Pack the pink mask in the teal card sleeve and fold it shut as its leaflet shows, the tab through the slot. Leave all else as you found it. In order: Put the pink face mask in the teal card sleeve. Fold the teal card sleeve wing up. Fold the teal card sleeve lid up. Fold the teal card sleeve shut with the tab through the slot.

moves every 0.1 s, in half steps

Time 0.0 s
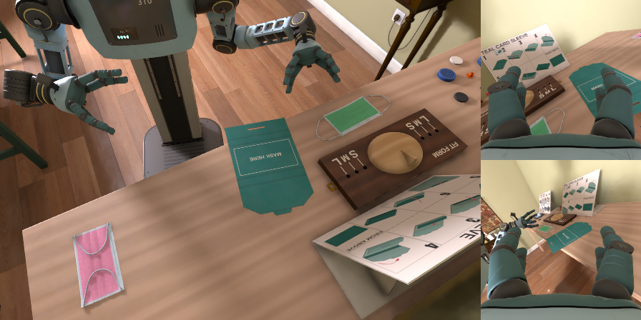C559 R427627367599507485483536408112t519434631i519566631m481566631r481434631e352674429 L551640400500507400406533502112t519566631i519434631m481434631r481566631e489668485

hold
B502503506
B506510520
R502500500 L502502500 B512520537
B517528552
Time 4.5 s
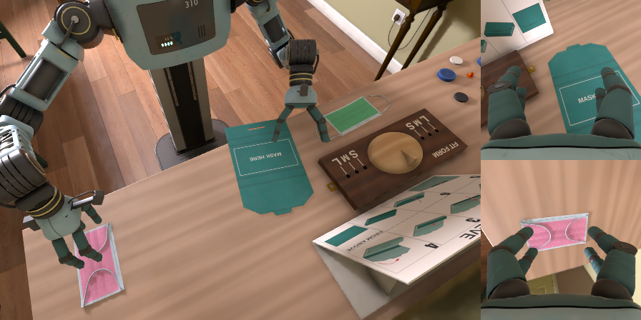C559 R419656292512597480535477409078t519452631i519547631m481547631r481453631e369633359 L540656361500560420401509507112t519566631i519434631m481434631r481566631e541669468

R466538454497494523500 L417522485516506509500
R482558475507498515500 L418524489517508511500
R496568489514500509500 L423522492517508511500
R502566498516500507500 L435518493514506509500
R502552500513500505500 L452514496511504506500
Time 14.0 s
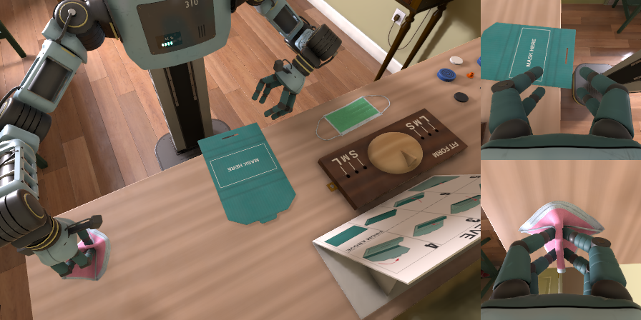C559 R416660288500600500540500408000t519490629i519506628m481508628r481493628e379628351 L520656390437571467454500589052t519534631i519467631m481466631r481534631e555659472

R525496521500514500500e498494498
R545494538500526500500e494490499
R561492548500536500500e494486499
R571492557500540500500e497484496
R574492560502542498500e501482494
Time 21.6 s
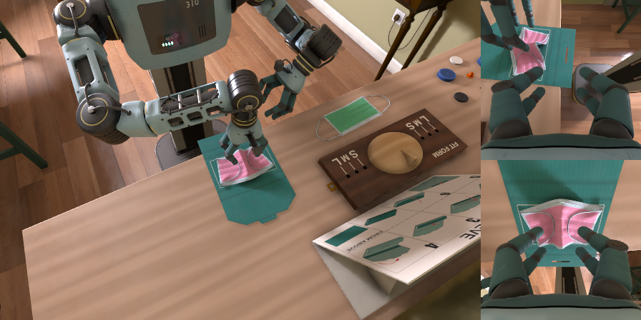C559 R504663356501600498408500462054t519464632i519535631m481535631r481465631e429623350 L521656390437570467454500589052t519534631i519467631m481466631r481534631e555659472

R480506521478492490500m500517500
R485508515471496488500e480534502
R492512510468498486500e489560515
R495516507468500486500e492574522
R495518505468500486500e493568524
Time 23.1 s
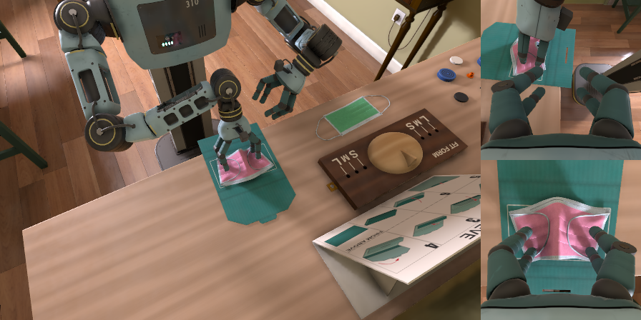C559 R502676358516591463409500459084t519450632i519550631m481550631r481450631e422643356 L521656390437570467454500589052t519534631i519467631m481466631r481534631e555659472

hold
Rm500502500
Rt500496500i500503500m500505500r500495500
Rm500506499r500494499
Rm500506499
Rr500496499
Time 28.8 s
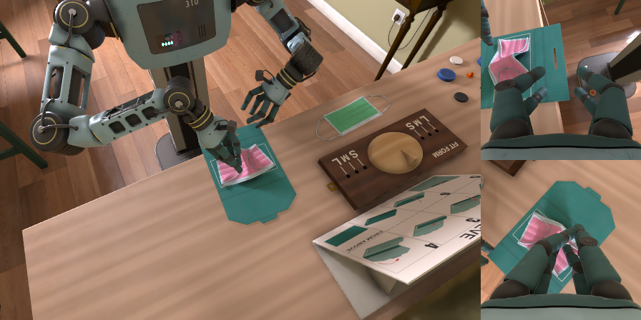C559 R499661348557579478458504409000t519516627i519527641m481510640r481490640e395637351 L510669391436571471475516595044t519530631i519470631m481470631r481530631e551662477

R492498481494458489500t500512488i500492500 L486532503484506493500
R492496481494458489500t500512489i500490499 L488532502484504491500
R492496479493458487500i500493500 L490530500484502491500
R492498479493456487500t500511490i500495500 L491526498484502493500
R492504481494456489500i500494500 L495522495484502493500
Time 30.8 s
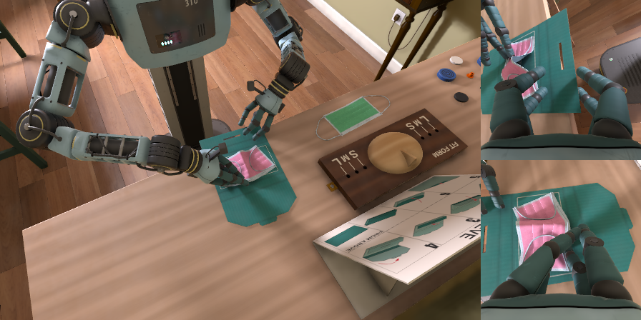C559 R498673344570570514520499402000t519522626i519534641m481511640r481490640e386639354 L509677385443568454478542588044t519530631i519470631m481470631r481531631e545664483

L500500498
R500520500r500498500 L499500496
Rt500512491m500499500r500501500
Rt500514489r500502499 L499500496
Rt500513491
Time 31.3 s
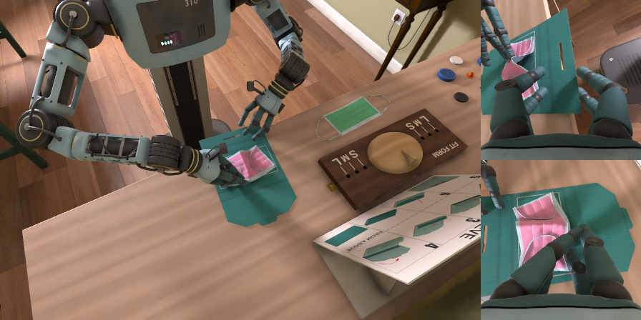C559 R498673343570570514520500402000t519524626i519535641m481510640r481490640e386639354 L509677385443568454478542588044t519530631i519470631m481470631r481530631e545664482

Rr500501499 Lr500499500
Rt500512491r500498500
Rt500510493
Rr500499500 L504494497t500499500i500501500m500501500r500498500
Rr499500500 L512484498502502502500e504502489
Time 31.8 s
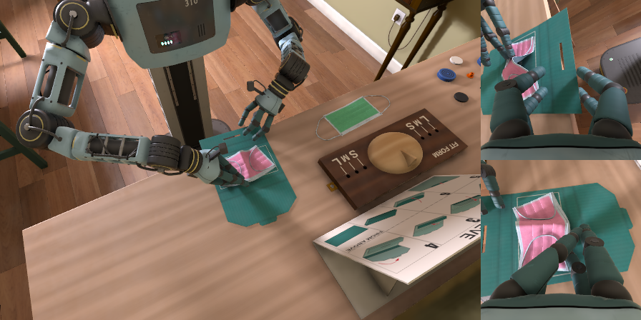C559 R498673343570570514520499402000t519524626i519536641m481510640r481490639e386639354 L509676385443568454478541588044t519530631i519470631m481470631r481530631e545664482

L516470497503500504500t500497499i500504499m500504499r500496499
L515460493503496505500t500492498i500511498m500512497r500489498
L512456489506492507500t500487497i500520495m500521494r500480495
L511456483510490508500t500481494i500528489m500529489r500470489
L512458477514490509500t500488496i500520492m500519492r500478492
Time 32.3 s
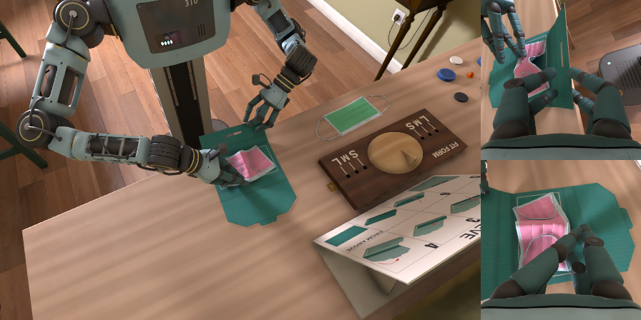C559 R498673343570570514520499402000t519524626i519536641m481510640r481490639e386639354 L511668383442567454473537589006t519514627i519492625m481493625r481512627e547664478

L514462470521490512500t500506503i500490504m500489504r500507503
L515470466525490513500t500509505i500484508m500483508r500513506
L515476464529494512500i500484507m500482507r500515506
L513486467531496512500t500500501i500499502m500498502r500500501
L510492471529498510500t500495498i500509498m500509498r500489497
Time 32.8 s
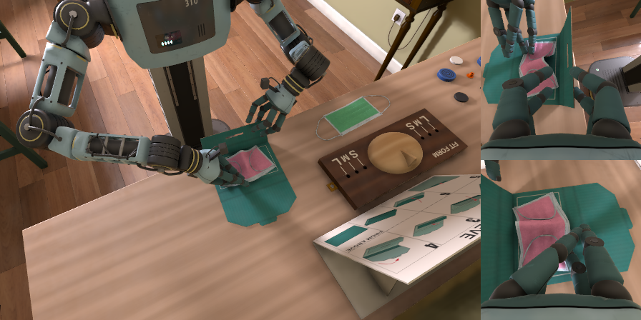C559 R498673343570570514520499402000t519524626i519536641m481510640r481490639e386639354 L514663377438570465466516593022t519520631i519482631m481480631r481523632e552663464

L508496480522500508500t500491497i500516495m500518495r500480494
Lt500500501i500497501m500499501r500497500
L503500493t500503502m500494502
Lt500505502i500490503r500507502
Rr500501500 Lr500505501
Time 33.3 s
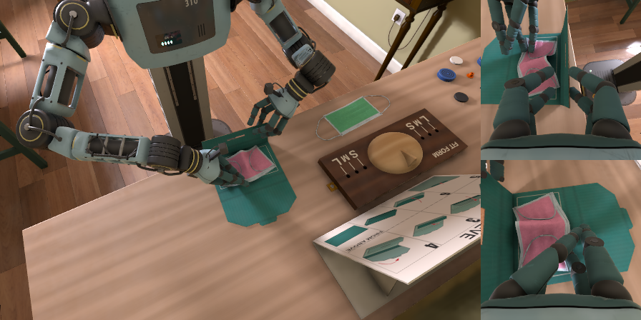C559 R498673343570570514520499402000t519524626i519536641m481510640r481489639e386639354 L515663375436571470466509593020t519519631i519482631m481482631r481520631e553662458

hold
Rm500501500
Lr500499500
hold
L500502500496500499500t500498499i500503499m500504499r500495499
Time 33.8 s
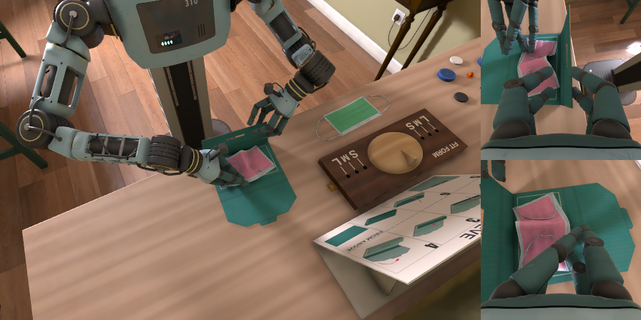C559 R498673343570570514520500402000t519524626i519536641m481510640r481490639e386639354 L515663375436571470466509593022t519519631i519481631m481481631r481522632e553662458

L500504502489500496500t500494498i500508497m500509497r500490497
L499506504480500494500t500491497i500514495m500514495r500484494
Rr500501500 L499508504476500491500t500491497i500514495m500514495r500484494
L499510504478500492500t500490496i500515493m500515493r500482492
L498514502i500511495
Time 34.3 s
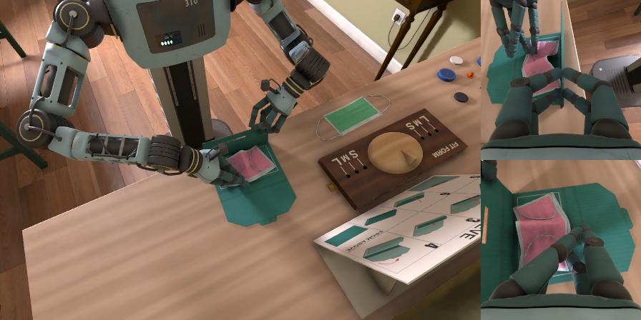C559 R498673343570570514520500402000t519524626i519536641m481511640r481490639e386639354 L515664376439569460466523591000t519509627i519496626m481495626r481509627e552663464

L500518500
L500522500500500500500t500499500i500501500m500502499r500496498
Rm500499500r500499500 L500520500504500501500t500506503i500491504m500493503r500505503
L500516500506500501500t500508503i500489504m500492503r500507503
L498512500506500501500t500498499i500504498m500504498r500493497
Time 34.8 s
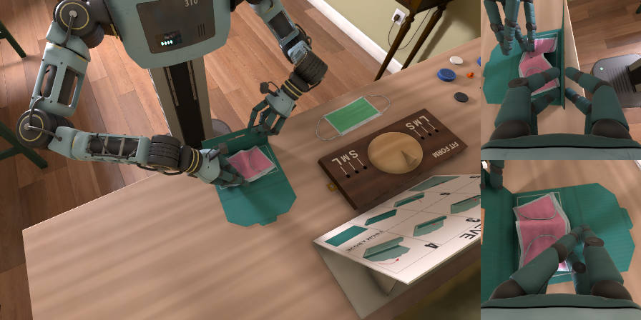C559 R498673343570570514520499402000t519524626i519536641m481510640r481490639e386639354 L514667376439569461466522591009t519514630i519489629m481490628r481513629e551663466

L498504502t500486493i500520489m500519489r500479488
Rr500501500 Lt500489495i500515493m500514493r500484493
Lt500492497i500510496m500511495r500487495
L502498498507500503500t500490496i500512494m500514493r500484493
Rr500501500 L504498489520500508500t500488495i500516492m500518490r500481490
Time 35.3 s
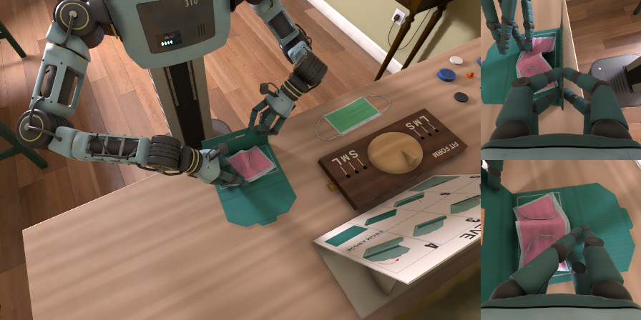C559 R498673343570570514520500402000t519524626i519536641m481510640r481490640e386639354 L514668377439570463466519592000t519509628i519496626m481495627r481507628e551663466

Rr499500500 L506496482533500513500i500516491m500519489r500481489
L510496478542500516500
L509498476545500517500t500488494
Rm500500499 L509500476546500517500e511480428
L508500478546500517500e522470438
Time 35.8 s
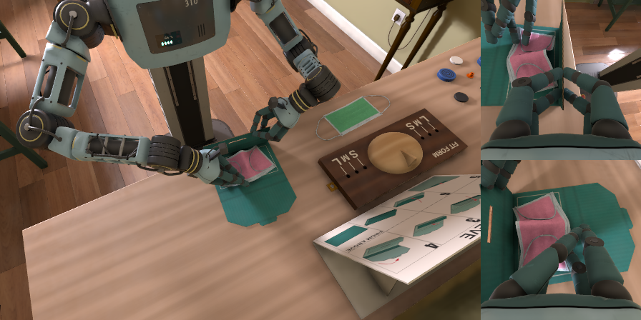C559 R498673343570570514520500402000t519524626i519536641m481511640r481490640e386639354 L515667373430570484466487593000t519509628i519497627m481495627r481507628e553661452

L506502482544500515500e526464450
Rm500498499 L505504487542498516500t500487493i500517489m500520487r500479487e526464458
Rm500497499 L504504491542498516500t500484491i500520486m500523484r500476484e521466463
L503506495540498514500t500482490i500523484m500527481r500473482e518468468
L502508498540498514500t500481489i500524482m500528479r500473480e514470468
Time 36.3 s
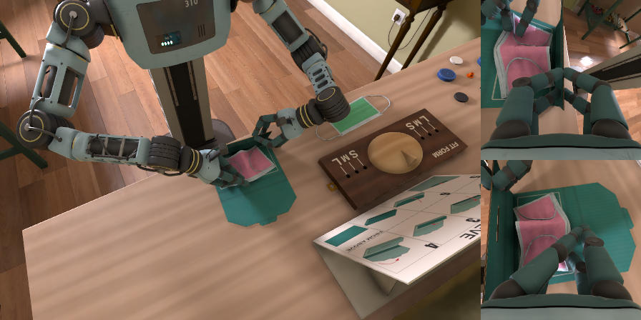C559 R498673343570570515520500402000t519524626i519536641m481510639r481490639e386639354 L516668371423564505469456585000t518509628i519497626m481495627r481506627e558654443

Rm500498500 L502510498538498515500e512472471
L502512498538498515500e510474471
L502512500535498513500e506478472
Rm500497500 L502514500535500511500e500484473
Rm500498500 L500514502533500511500e499486476
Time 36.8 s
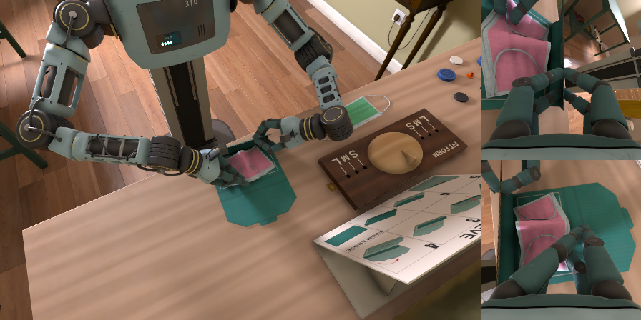C559 R498673343570570515520500402000t519524626i519536641m481509639r481490639e386639354 L516670371417553520475433570000t518508628i519497626m481495627r481506627e559648437

Rm500497500 L500516502531500512500e497488476
Rm500499500 L500518502529498510500e495490478
Rm500500501 L500520502529498510500e495490478
Rm500501500r500501500 L500518502t500483490i500522485m500526482r500475483e499490486
L502508502500500500500t500484491i500520487m500524484r500476484
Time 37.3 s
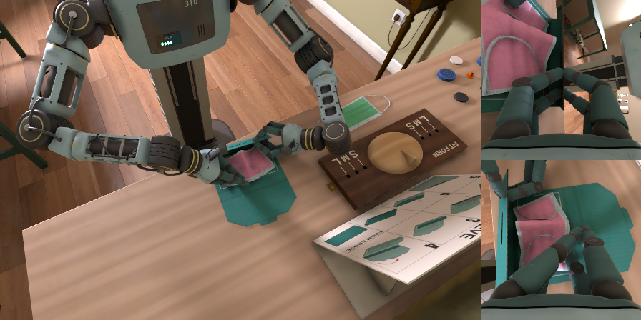C559 R498673343570570514520500402000t519524626i519536641m481509640r481490640e386639354 L516672371414542529480420556000t518508628i519497626m481496627r481507628e559646432

Rm500499500 L502500502480500492500t500491495i500512493m500514492r500486492
Rm500498499 L502494500465500487500t500499499i500501499m500501499r500498499
Rm500497499 L506490501458500484500t500502500i500498500m500498500r500501500
Rm500498499 L513486501455500483500
Rm500503500r500499500 L519480504454500483500t500501500m500498500r500499499
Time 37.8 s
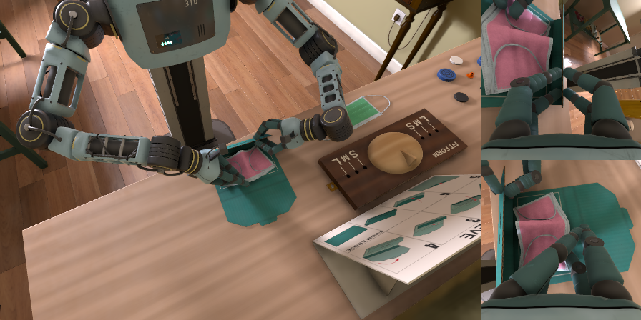C559 R498673343570570515520500402000t519524626i519536641m481509639r481490640e386639354 L517671371419556517473438574000t518511628i519494627m481494627r481511629e563645438

L526474507454500483500t500503500i500498499m500496500r500500499
L535470511454500483500t500507501i500490501m500491502r500505500
L544464515454500483500t500508502i500486503m500489503r500509501
Rm500503501 L549458518455500483500t500510502i500485504m500487503r500513502
Rm500504501 L547450519460502486500t500507502m500489503r500513502
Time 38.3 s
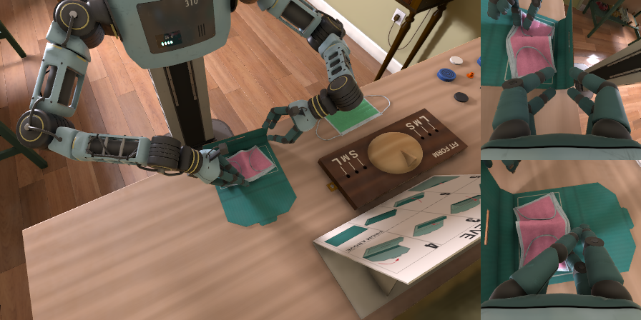C559 R498673344570570515520500402000t519524626i519536641m481510639r481490639e386639354 L526664374426567495466469589023t518520630i519481630m481482630r481521630e569641450

Rm500503501 L537450511469502488500t500506501i500492502m500491502r500508501
Rm500502501 L523460495480500492500t500504501r500503501
Rr500498500 L513470477487500497500
L508472460491500498500m500498500
Rm500503501 L504472452493500497500i500499500
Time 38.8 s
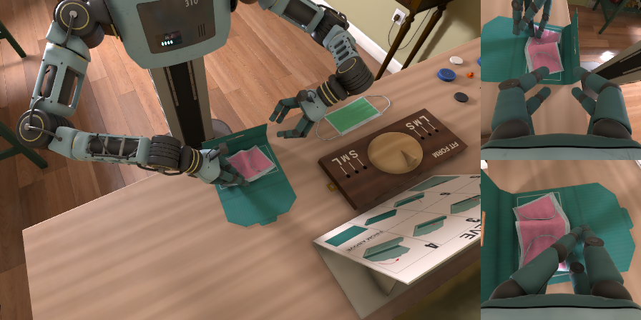C559 R498673343570570514520500402000t519524626i519536641m481509640r481490639e386639354 L530656371429570486466483592034t518525631i519475631m481475631r481526631e571638453

Rm500501500r500501500 L503476456493500497500
Rm500501500 L501482467
hold
Rm500504501r500502500
Rm500505501r500501500
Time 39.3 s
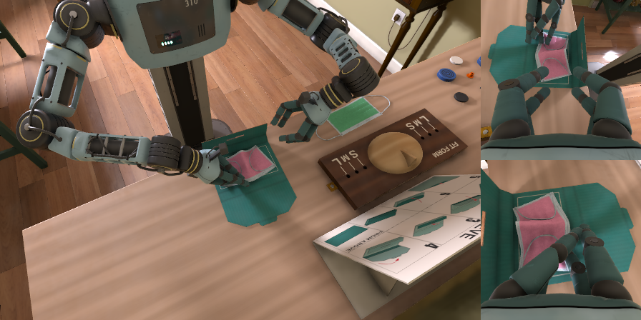C559 R498673343570570514520500402000t519524626i519536641m481509640r481490639e386639354 L530653365430570485466486593034t518525631i519475631m481475631r481526631e570637447

hold
Rm500504501
Rm500503500
Rm500502500
Rm500503500 Lt500502500i500498500m500498500r500501500
Rm500505501r500499500 Lt500511503i500489503m500489503r500510503
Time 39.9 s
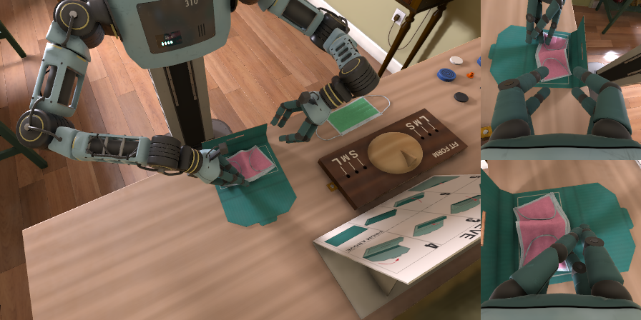C559 R498673344570570514520500402000t519524627i519536641m481510639r481491639e386639354 L530653365430570485465486593035t518526631i519475631m481475631r481526631e570637447

Lt500524503i500475503m500475503r500525503
Rm500504501 Lt500533501i500466501m500467501r500534501
Rm500505501 Lt500530498i500468498m500468498r500532498
Lt500520497
Rm500506501r500501500 Lt500509497r500511497
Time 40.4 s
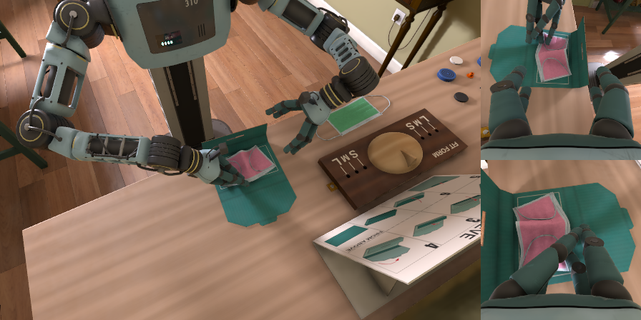C559 R498673344570570514520500402000t519524627i519536641m481509639r481490639e386639354 L530653365430570485465486593108t518563633i519439633m481439633r481561633e570637447

hold
hold
R498514498m500506501 L497504486500498500500t500490500i500510500m500510500r500490500
R497508495500502502500 L494506471498496498500t500488500i500511500m500511500r500488500
R496494493m500506501r500499500 L489510449498492498500t500488500r500489500
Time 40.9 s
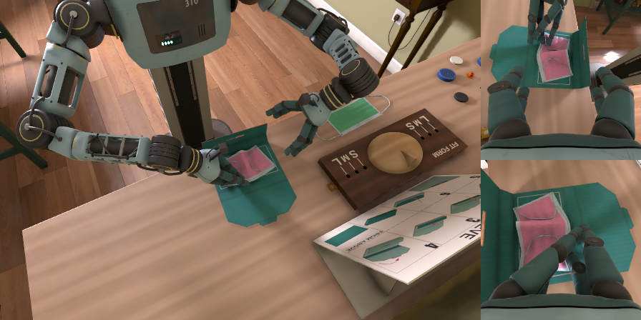C559 R498673344570570514520500402000t519524627i519536641m481509639r481491639e386639354 L530654364430570484465486593100t518558631i519441632m481441632r481559632e570637445

R494478491 L484512434495490497500t500489499i500509499m500509499r500490499
R491458496500498500500m500507501e496478491 L480514425495488497500t500488498i500510499m500510499r500490499
R487446507498494500500m500501500 L480514423495486495500t500488493i500510499m500510499r500489497
R480454529498490500500m500497499 L480514423495486495500t500485485i500511492m500511492r500488489
R475472546500488500500m500495499 L481516420495486495500t500485483i500513486m500513486r500485484
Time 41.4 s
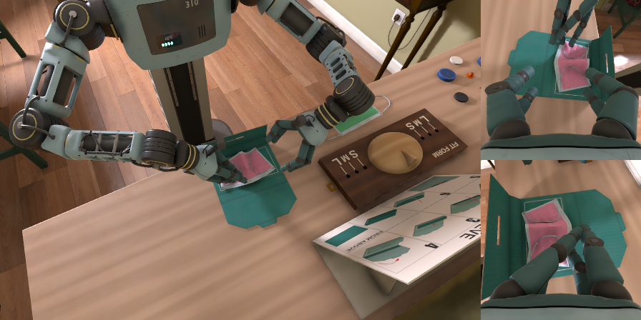C559 R496666344569571515522500402000t519524627i519536641m481514640r481490639e384636352 L527656348433571477457489590068t518539625i519455630m481455630r481543629e565638435

R469488558500486500500 L481518420495486497500t500487486i500516482m500516482r500485483
R470502562500484500500t500509493i500479499 L483518422495484497500t500491491i500513485m500514485r500488487
R476522552500488500500t500509494i500480498 L487524429497484496500t500497497i500510489m500510489r500491491
R485540538500492500500 L490528435500484498500t500497498i500504496m500504496r500497497
R494550522i500480497 L493534440504482499500i500503498m500502498r500497498
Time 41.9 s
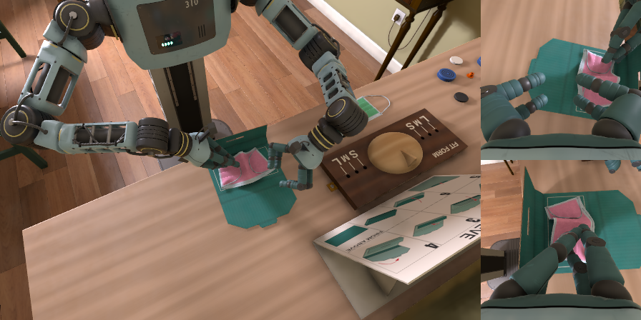C559 R491668354567571521530499405000t519524627i519534641m481511639r481490639e379636355 L524661332437572470449491585036t519526610i519473611m481473611r481526611e559638424

R499550513t500507494i500479498 L496538442506482499500t500499500i500501500r500499500
R499540506i500478498 L496540444506482501500t500497498i500506497m500506497r500494497
R500526502t500507493i500477498 L497540446506482501500t500500499i500502498m500502498r500499498
R498518502t500509492i500480499m500498500 L499538445508482500500t500497498i500505498m500505498r500496498
Rt500512490i500480499m500498500r500501500 L499540447508482498500t500501501i500499500m500499500r500501501
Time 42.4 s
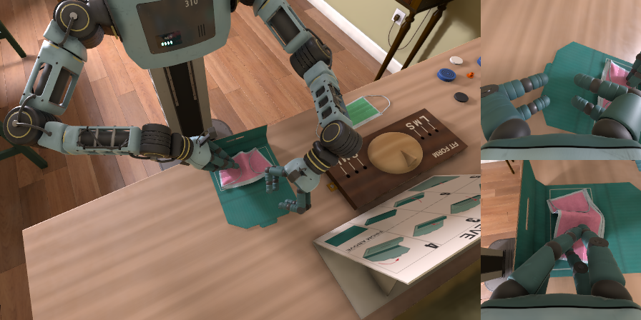C559 R491673356568570521531499405000t519523626i519533640m481511640r481491639e378638356 L523669320440573466439486578030t518523608i519477609m481477609r481523609e551636415

Rt500511492i500477498 L500534451506484499500t500501501m500499500r500501501
Ri500477499m500499500 L500528463504488499500
Rt500511492i500479499r500499500 L501516477t500501500
Rt500513490i500478499 L500508490502496500500r500501500
Rt500513490i500479499m500501500
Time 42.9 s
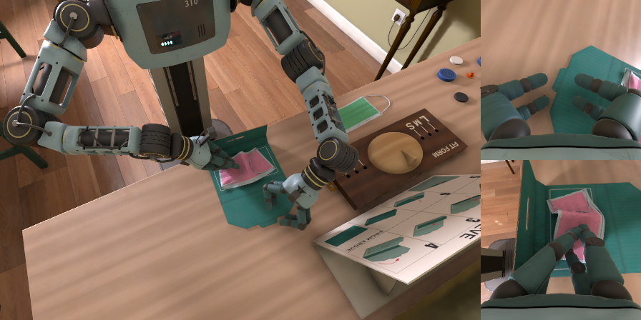C559 R491673356568570521531499405000t519523627i519534641m481510640r481491639e378638356 L523674313443574464434484573032t518524609i519476609m481476609r481524609e544633409

Rt500512491
Rt500512491r500499501
Ri500479499m500499500
Rt500512491
Rr500498500
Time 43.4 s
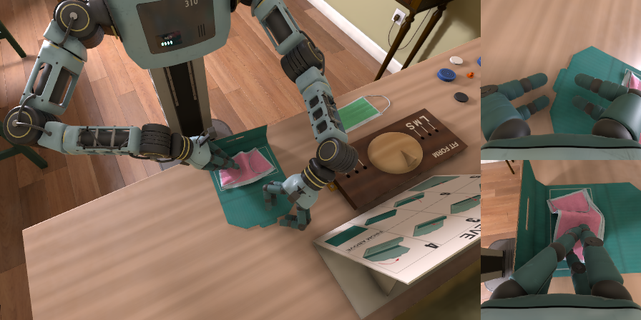C559 R491673355568570522531499405000t519523627i519534641m481510640r481491640e378638356 L523674313443574464433484573032t518524609i519476609m481476609r481524609e544633409

Rm500501500 L500500502
Rm500501500r500497500
hold
hold
Rm500500499r500496501 L500506500
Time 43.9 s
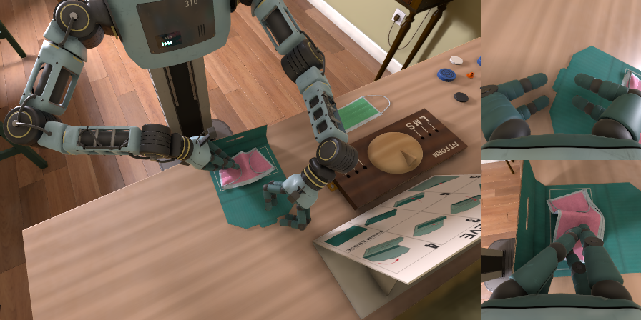C559 R491673355568570521531499405000t519523627i519534641m481510640r481491640e378638356 L523674313443574464433484572032t518524609i519476609m481476609r481524609e545633409

L500512500
L498520500
Rm500501500 L498524500
Rm500503501r500495501 L498524500
L498518502
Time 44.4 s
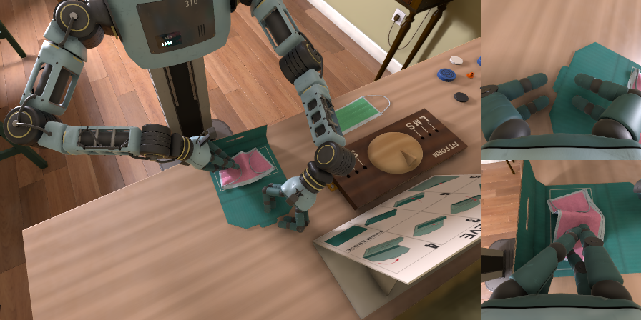C559 R491673355568570522531500405000t519523627i519534641m481511639r481491640e378638356 L523678313443574464433484573032t518524609i519476609m481476609r481524609e543634409

Rm500502501 L497512507
Rm500500501r500494501 L497506513
Rm500499500 L495504517
Rm500498500 L494504520e521514522
Rm500499500r500493500 L494504518
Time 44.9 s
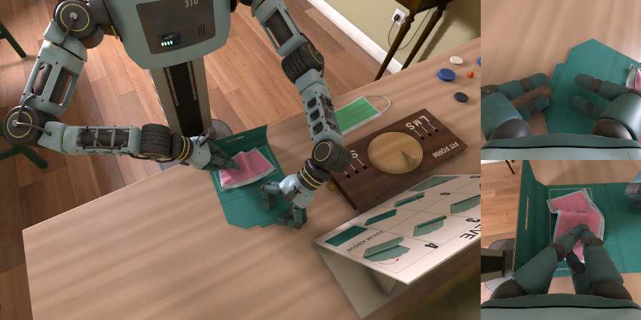C559 R491673355568570522531499405000t519523627i519534641m481510640r481491640e378638356 L522679316444574464433484573032t518524609i519476609m481476608r481524609e546636411

R500518502r500491501 L493502516m500500501
Rm500501500r500491501 L495494513
R500518502500498502500r500490500 L496488511
Rr500492500 L496474511m500501500
Rm500502500r500494500 L496460509m500503499
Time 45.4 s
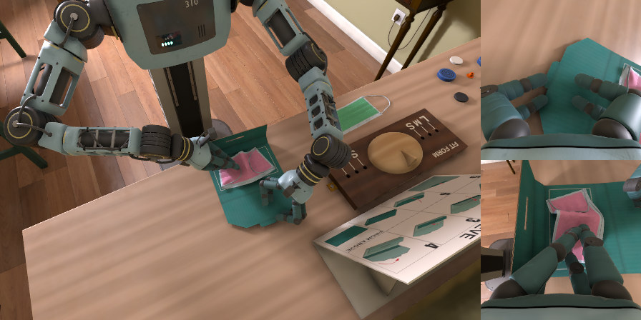C559 R491673355568570522532500405000t519523627i519534641m481508639r481488639e379638356 L521676318444574464433484573032t518524609i519476609m481473611r481524609e549637414

Rm500503500r500490501 L495450513498500500500
Rm500505501r500496501 L493446516496500499500m500504498
Rm500502500r500497501 L490446522496500499500m500505497
Rm500503500 L487446527496502499500
Rm500503500r500497501 L489458533492508500500m500506496
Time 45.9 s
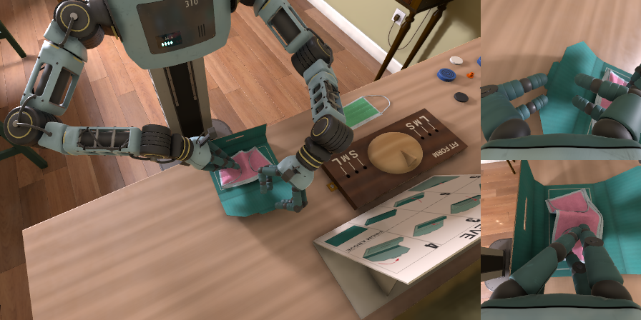C559 R491673356568570522532500405000t519523627i519534641m481509639r481488639e379638356 L520665321444574462433487573032t518524609i519476609m481474611r481524609e553637417

Rr500498501 L487470537487514499500
Rm500503501 L486478540485518497500
Rm500504501r500498501 L487478537485518497500t500501500i500499500r500501500
L496484509494508499500
Rm500503501 L505492476502496502500t500501501i500498501m500503499
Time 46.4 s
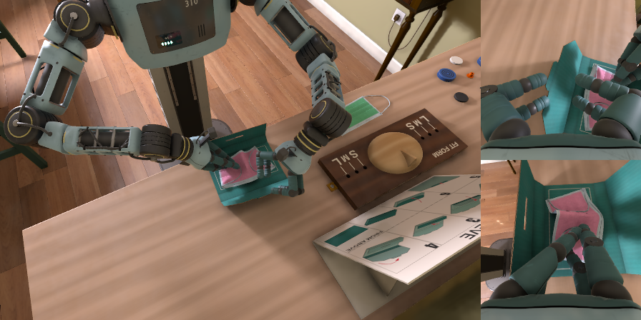C559 R491673356568570523532500405000t519523627i519534641m481510639r481489639e379639356 L518660327442572461440495580033t518525609i519475609m481477608r481525609e557638423

Rr500496501 L511500445509488502500i500499501
Rr500497501 L507508427511484504500t500501501i500499501m500499501r500501501
L492518416509486502500m500496502
Rr500499500 L478526417506488501500r500501501
L477524439m500497502
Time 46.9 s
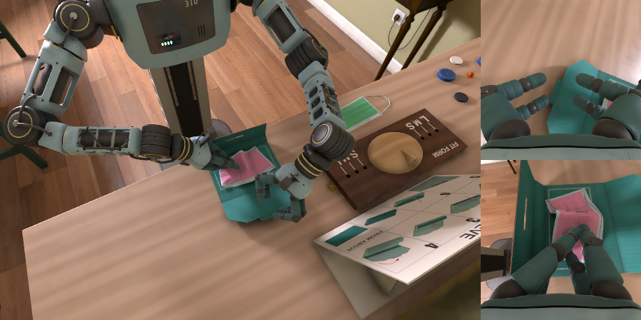C559 R491673356568570523532500405000t519523627i519534641m481509640r481489640e379638356 L517663312444573461434489574035t518526610i519474610m481475610r481526610e547632410

hold
Rm500504501
Rr500500501
Rm500505501
Rm500503500
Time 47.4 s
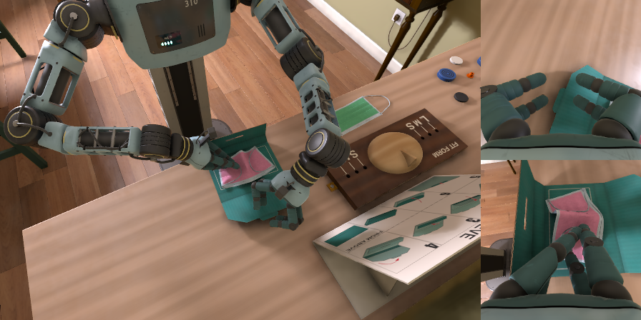C559 R491673356568570523532500405000t519523627i519534641m481509640r481489640e379638356 L516664309445573460433489573036t518526610i519474610m481474610r481526610e544631407

Rm500502500 L500504498502500502500t500503502i500497502m500498502r500503502
Rm500503500r500501500 L498510498504500501500
Rm500505501 L493518497507500503500t500502502m500498502r500502502
Rr500502499 L487528499511498504500i500499501
Rm500504500r500502499 L485536497513498505500
